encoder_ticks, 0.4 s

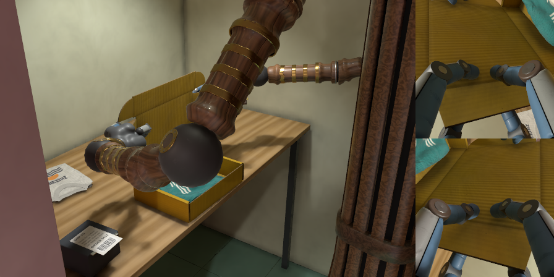R joints 71 31 -104 91 100 -42 -34, 628 17 218, 28 91 -31, 74 0 67, 30, tips 0 -25 179, 25 0 179, 0 25 179, -24 -1 179. L joints 102 49 -120 95 127 -40 -53, 584 296 218, 55 -78 -31, -70 -23 -67, 30, tips 0 25 179, 25 0 179, 0 -25 179, -24 0 179. Torso joints 596. Base. Camera -461 1039 829, 64 -64 -43, -71 -70 -1
2857,2399,865,3089,3182,1571,1664,30,0,-25,179,25,0,179,0,25,179,-24,-1,179,3211,2607,686,3132,3496,1591,1450,30,0,25,179,25,0,179,0,-25,179,-24,0,179,596,0,0,2048

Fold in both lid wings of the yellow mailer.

2811,2406,912,3055,3203,1569,1654,30,0,-25,179,25,0,179,0,25,179,-24,0,179,3161,2601,736,3080,3509,1555,1445,30,0,25,179,25,0,179,0,-25,179,-25,0,179,596,0,0,2048
